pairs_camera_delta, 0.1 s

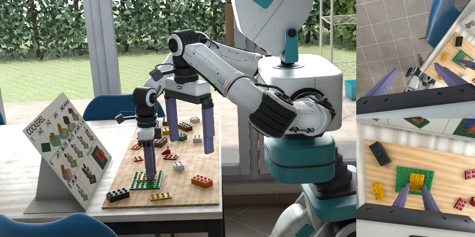R -87 178 1761, 6 95 31, 7 -31 95, 41. L 33 61 1397, 8 95 30, -62 -19 76, 128. Base. Camera 733, -7 -95 -30

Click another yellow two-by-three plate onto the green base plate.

R: position x=+3 y=+10 z=+4 rotation rx=+0.2 ry=+0.1 rz=-0.5 grip=-40 | L: position x=-1 y=+0 z=+0 | base forward=+0 left=+0 turn_left=+0.0
